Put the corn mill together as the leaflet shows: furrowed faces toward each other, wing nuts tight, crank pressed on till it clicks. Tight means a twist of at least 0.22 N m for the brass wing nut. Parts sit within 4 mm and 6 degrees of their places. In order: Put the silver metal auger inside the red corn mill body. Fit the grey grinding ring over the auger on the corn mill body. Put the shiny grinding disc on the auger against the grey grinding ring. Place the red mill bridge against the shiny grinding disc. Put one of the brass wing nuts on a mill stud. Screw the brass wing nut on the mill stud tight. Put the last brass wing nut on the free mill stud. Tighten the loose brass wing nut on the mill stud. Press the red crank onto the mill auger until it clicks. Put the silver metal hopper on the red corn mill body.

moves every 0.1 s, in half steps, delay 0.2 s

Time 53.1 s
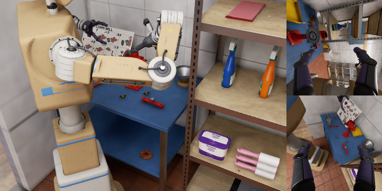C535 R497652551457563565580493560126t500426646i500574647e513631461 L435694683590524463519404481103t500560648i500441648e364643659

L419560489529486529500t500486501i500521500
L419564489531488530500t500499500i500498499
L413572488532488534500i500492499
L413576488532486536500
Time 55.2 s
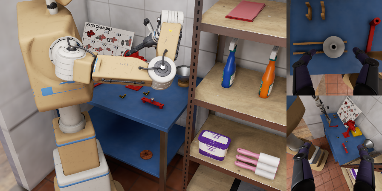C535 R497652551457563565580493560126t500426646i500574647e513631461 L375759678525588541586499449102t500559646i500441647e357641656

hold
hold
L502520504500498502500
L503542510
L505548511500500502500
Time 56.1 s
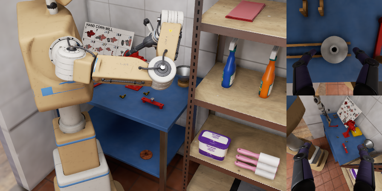C535 R497652552457563565580493560126t500426646i500574647e513631461 L376769682524588541586500450102t500559646i500441647e356651652

L500500498
hold
Lt500491500i500506500
Lt500485500i500512500
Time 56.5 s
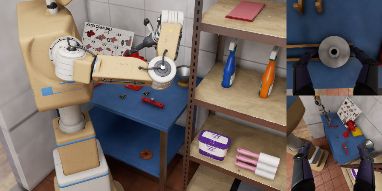C535 R497652551457563565580493560126t500426646i500574647e513631461 L377773682523589540586501450102t500559646i500441647e357655650

Lt500488500i500512500
Li500512500
Lt500503500i500505500
Lt500496501i500514500
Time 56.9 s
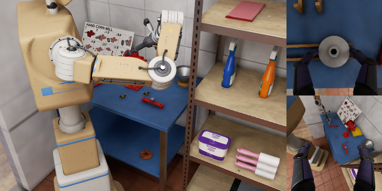C535 R497652551457563565580493560126t500426646i500574647e513631461 L377773682523589540586501450082t500549646i500450647e357655650

Lt500488500i500524498
Lt500486500
Lt500480498i500527496
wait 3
L498468498
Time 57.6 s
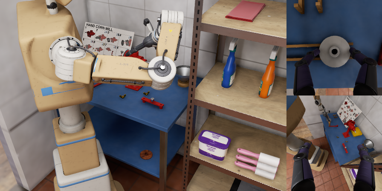C535 R497652551457563565580493560126t500426646i500574647e513631461 L377773682523589540586501450079t500549646i500453647e357655650

L498440498
L500434498
L500446496
L500464498
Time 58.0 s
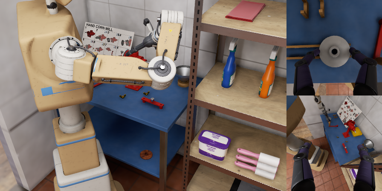C535 R497652552457563565580493560126t500426646i500574647e513631461 L376765682523589541586501450079t500549646i500453647e357649653

L498482500
L498492498
hold
hold
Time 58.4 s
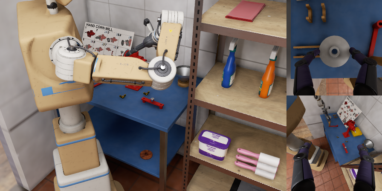C535 R497652551457563565580493560126t500426646i500574647e513631461 L376760682523589541586501450079t500549646i500453647e358641657

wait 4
L498496496
hold
hold
hold
L506468499497498488500
L514440502495498475500
L530422503494496465500
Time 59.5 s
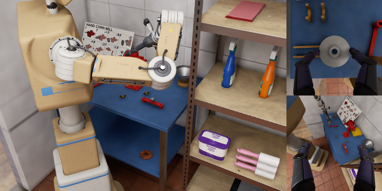C535 R497652551457563565580493560126t500426646i500574647e513631461 L377760682523589540586501450079t500549646i500453647e358641657

L548418505491496457500
L561418509487496452500
L569424510485498450500
L578428509483498450500
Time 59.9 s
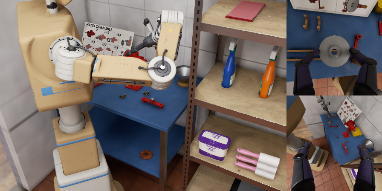C535 R497652551457563565580493560126t500426646i500574647e513631461 L384745683542583536585477453079t500549646i500453647e361633660

L578436507483500454500
L574442506483502458500
L560454505486502464500
L534474502492500479500
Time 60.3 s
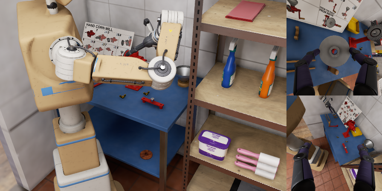C535 R497652552457563565580493560126t500426646i500574647e513631461 L401730685568567528572443460079t500548646i500453647e363631661

L510488497
hold
hold
L498498498
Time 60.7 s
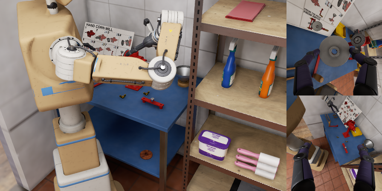C535 R497652552457563565580493560126t500426646i500574647e513631461 L410725686579557523561430464079t500548646i500453647e362632661

R498506496e500508504 L500504498e500510500
R498522496e500522504 L500518498e500522502
R498536496e500536502 L498534498e500538500
R498546496e500544502 L496544498e498548498
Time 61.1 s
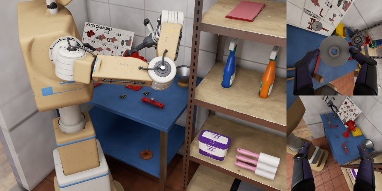C535 R497652551457563565580493560126t500426646i500574647e513632461 L410725686579557523561430464079t500548646i500453647e362633661

R498546498e500544502 L498544498e496548498
R498542498e500542504 L498540496e500544500
R498536496e502538504 L498534496e504538502
R498540496e500542504 L500536498e502542500
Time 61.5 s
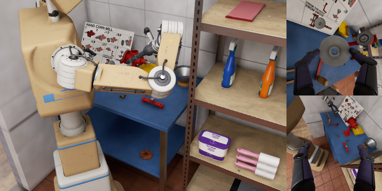C535 R497662551457563565580493560126t500426646i500574647e513641461 L410735686579557523561430464079t500548646i500453647e361643660

R498534496e500538504 L498532496e502538500
R496528498e502530504 L498526496e502532502
R496524496e502528504 L496522498e506526505
R498514496e502520504 L496512498e508518505
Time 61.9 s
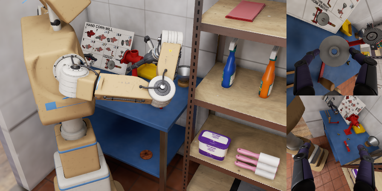C535 R497671551457563565580493560126t500426646i500574647e513650461 L410744686579557523561430464079t500548646i500453647e362651660

L500498498
hold
hold
hold
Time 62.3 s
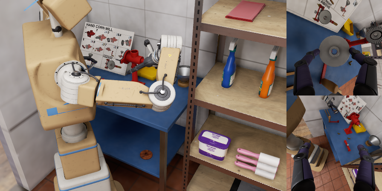C535 R497674551457563565580493560126t500426646i500574647e513654461 L410747686579557523561430464079t500548646i500453647e363655661

L530482497495502489500
L565468497488502479500
L586458502481504470500
L592454504478506461500
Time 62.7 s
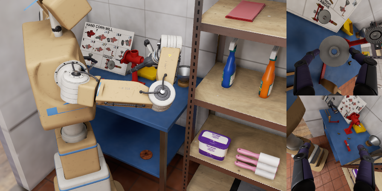C535 R497674551457563565580493560126t500426646i500574647e513654461 L412746686581555522559428465079t500548646i500453647e363655661

L592452504475508457500
L592454502473510457500
L591460496472512459500
L594462490472514461500
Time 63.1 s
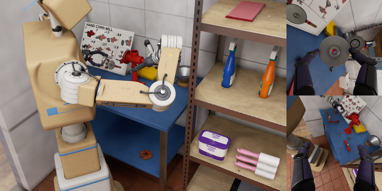C535 R497674551457563565580493560126t500426646i500574647e513654461 L433737687593534511536410476079t500548646i500452647e362662659

L580472483477512469500
L569482477483510476500
L547488479490506485500
L528492483495502493500
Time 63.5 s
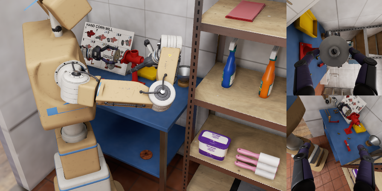C535 R497674551457563565580493560126t500426646i500574647e513654461 L453730685600508497508400494079t500548646i500452646e367679654

L513496489498500498500
L505496492
hold
hold
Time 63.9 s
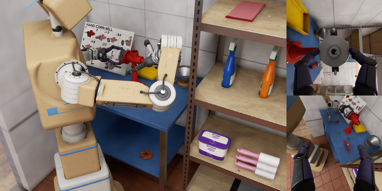C535 R497674551457563565580493560126t500426646i500574647e513654461 L460729681600500494500400499079t500548646i500452646e371684653

L498496498
hold
L500494498500502500500
L504494496500506500500
L507494493498510500500
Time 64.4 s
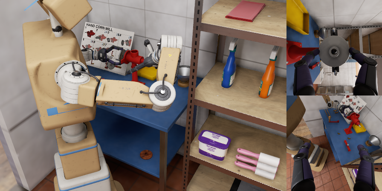C535 R497674551457563565580493560126t500426646i500574647e513654461 L460729681600500494500400499079t500548646i500452646e371684653

L511494491498508500500
L513494489
L518494486
L522496482
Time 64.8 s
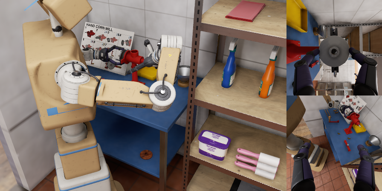C535 R497674551457563565580493560126t500426646i500574647e513654461 L463728680599500488500400500079t500548646i500452646e373685653

L515496488
hold
Li500530496
hold
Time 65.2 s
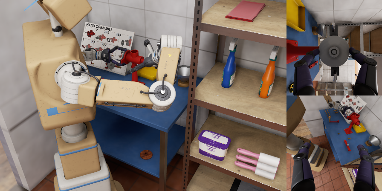C535 R497674551457563565580493560126t500426646i500574647e513654461 L466729678599500488500400500079t500548646i500452646e374684653

Lt500487499i500522498
Lt500496500i500508500
L498496496t500501500i500499500
L496496496t500503500i500497500
L496496498t500505500i500496500
L492498499t500513500i500488500
L484498502t500510500
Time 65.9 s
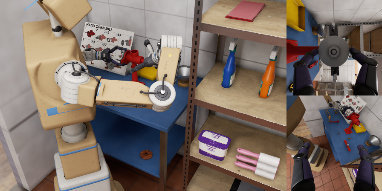C535 R497674551457563565580493560126t500426646i500574647e513654461 L466728678599500488500400500085t500550646i500449646e374684653

L450496513i500494500
L423496522t500501500i500499500
L438498515i500501500
L473496503
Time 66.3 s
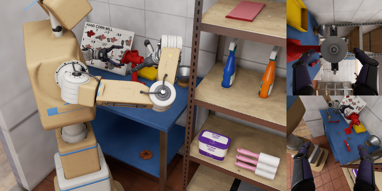C535 R497674551457563565580493560126t500426646i500574647e513654461 L459728681599501488501400500105t500561646i500439647e372684653

hold
L500496498
hold
hold
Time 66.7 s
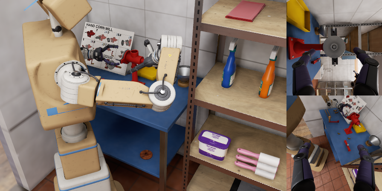C535 R497674551457563565580493560126t500426646i500574647e513654461 L453728682599501488501400500105t500561646i500439646e369686651

hold
hold
L498496496
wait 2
B501499501
B505493511
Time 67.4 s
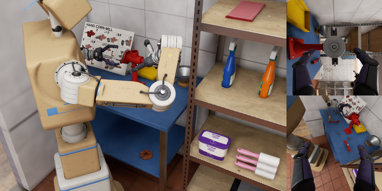C535 R497674551457563565580493560126t500426646i500574647e513654461 L453729682599500488500400500105t500561646i500439646e369686651

L498494496 B513484528
B519478540
B519477540
B513483528
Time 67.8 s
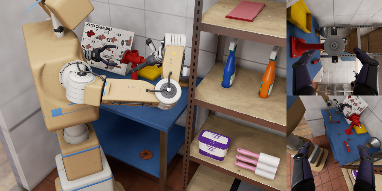C535 R500674553453563562576493564126t500426646i500574647e519654463 L449728681600500494500400500105t500561646i500439646e368686647

hold
hold
hold
L500498500
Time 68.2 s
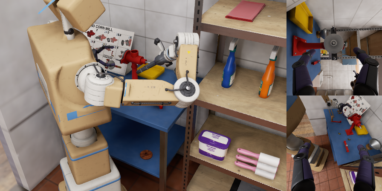C535 R505674555449563559572493569126t500426646i500574647e532654468 L446728679600501501501400500105t500561646i500439646e366686638

hold
hold
hold
hold
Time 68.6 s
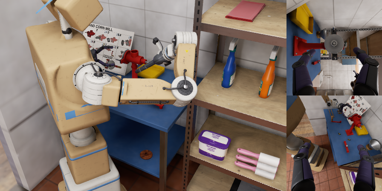C535 R505674555449563559572493569126t500426646i500574647e531654468 L445728680600500500500400500105t500561646i500439646e366686639

hold
hold
L481494494475502507500t500491500i500510500
L463492488446502514500t500488500i500512500
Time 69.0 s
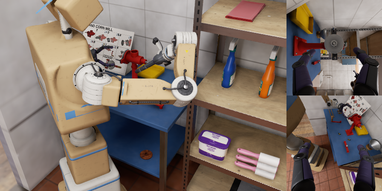C535 R505674555449563559572493569126t500426646i500574647e531654468 L445728680600500500500400500105t500561646i500439646e366686639

L461490473428500518500i500512500
L470490460417498523500t500494500i500512500
L487494452413496524500t500496500i500512500
L502496448413492524500t500495500i500512500
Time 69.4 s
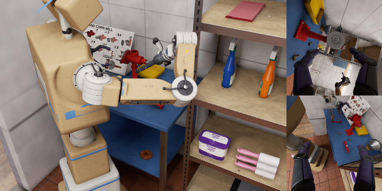C535 R504674555449563559572493569126t500426646i500574647e531654468 L438728676599512498511410542081t500550646i500452646e360677641

L510498443413486526500t500493500i500511500
L519500440414484529500t500492500i500505500
L527502439416482529500t500491500i500505500
L533504439416478531500t500499500
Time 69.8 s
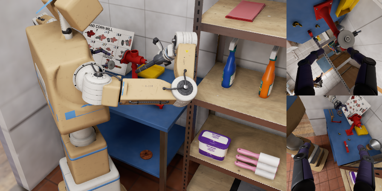C535 R505674555449563559572493569126t500426646i500574647e531654468 L439728665596528493519458589060t500542646i500466647e359659648

L539506442420474531500t500494499i500513498
L545506441420470533500t500495500i500501500
L549508443424468532500
L548510449432468531500t500498500
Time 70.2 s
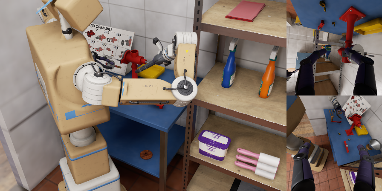C535 R505674555449563559572493569126t500426646i500574647e531654468 L447731652589544488503521598045t500535646i500474646e366647653

L543508457443470528500t500499500
L540506462451472527500
L538508468457474523500
L538508470461474522500
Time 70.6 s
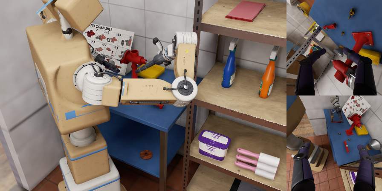C535 R505674555449563559572493569126t500426646i500574647e531654468 L457734642581556484472562574046t500532646i500470647e366648653

L538508470461474522500
L540510468461472524500
L548514465457466527500
L559518462450458533500
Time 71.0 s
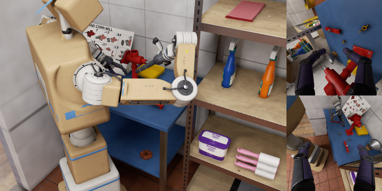C535 R505674555449563559572493569126t500426646i500574647e531654468 L466737636575564482449573544046t500532646i500469647e363663649

L569522459446452536500
L575526460445446540500
L581530461445440542500
L581532463449438543500
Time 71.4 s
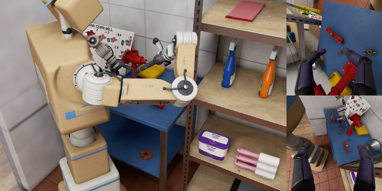C535 R505674555449563559572493569126t500426646i500574647e531654468 L480742628565573478424565495046t500532646i500469647e376681646

L578536466453436543500
L574536472457436543500
L554532482466444536500
L536526488477456530500
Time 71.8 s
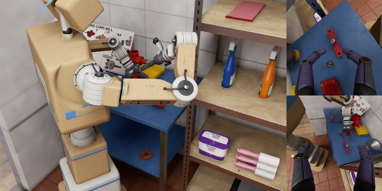C535 R505674555449563559572493569126t500426646i500574647e531654468 L497751621550583475425527440046t500532646i500469647e405693640

L519518494486470521500
L508510499493482511500
L502504498498490504500
hold
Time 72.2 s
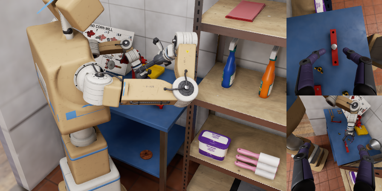C535 R505674555449563559572493569126t500426646i500574647e531654468 L504757619540588474443502418046t500532646i500469647e422693633

L498498500500500500500
hold
hold
hold
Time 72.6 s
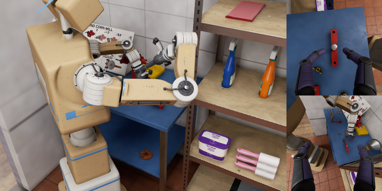C535 R505674555449563559572493569126t500426646i500574647e531654468 L505757619540588474445500417046t500532646i500469647e423693633

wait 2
L496496500
hold
L498498500
hold
L498496498
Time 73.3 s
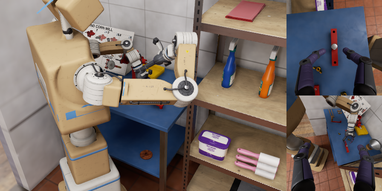C535 R505674555449563559572493569126t500426646i500574647e531654468 L504757619540588474445500417046t500532646i500469647e423693633

L500508496
L505530494
L507544491502500498500
L507546491
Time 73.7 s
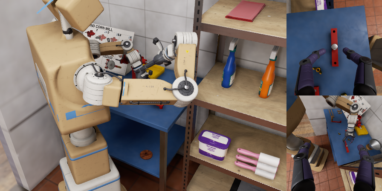C535 R505674555449563559572493569126t500426646i500574647e531654468 L505760619540588474445500417046t500532646i500469647e423693632

L505540491
L505530492
L503518494
L500506498
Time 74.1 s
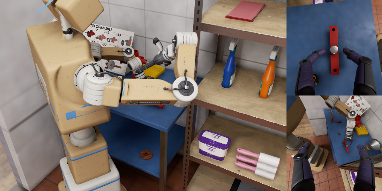C535 R505674555449563559572493569126t500426646i500574647e531654468 L507769617540588475445501417046t500532646i500469647e426695629

hold
hold
Lt500488500i500512500
hold
Lt500488500i500512500
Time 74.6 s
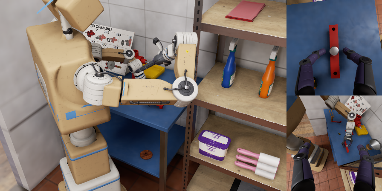C535 R505674555449563559572493569126t500426646i500574647e531654468 L507771617540588475445501417046t500532646i500469647e426695628

Lt500498499i500503499
Lt500493498i500509497
Lt500488495i500517493
Lt500484494i500522491
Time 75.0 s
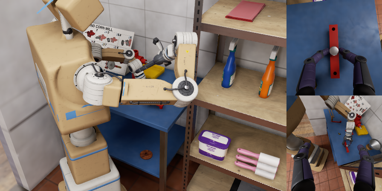C535 R505674555449563559572493569126t500426646i500574647e531654468 L507771617540588475445501417022t500520646i500481646e426695628

hold
Lt500485494i500522491
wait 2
L496466498
L496438498
L498436500
L498448498
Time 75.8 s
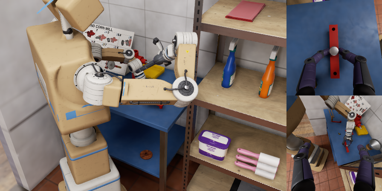C535 R505674555449563559572493569126t500426646i500574647e531654468 L507769617540588475445501417018t500518645i500483646e426695628

L498466498
L498482498
hold
hold
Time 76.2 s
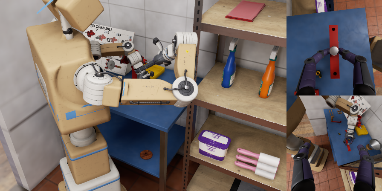C535 R505674555449563559572493569126t500426646i500574647e531654468 L507759617540588475445502417018t500518645i500483646e425694631

hold
L486478498507514491500
L472458497516530482500
L452448499523540474500
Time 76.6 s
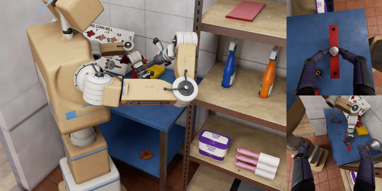C535 R505674555449563559572493569126t500426646i500574647e531654468 L507758617541588475444502417018t500518645i500483646e425693631

L435446503527548471500
L417444509534556466500
L406446516538560462500e370470544
L403452519545560461500e359452539
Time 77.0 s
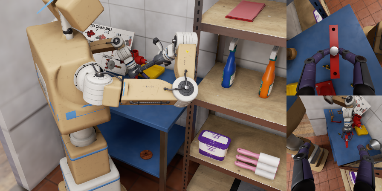C535 R505674555449563559572493569126t500426646i500574647e531654468 L496747617550583477424530442018t500518645i500483646e411694637

L407456524547558461500
L413462526546554463500
L425468526544546469500
L439476523539538472500
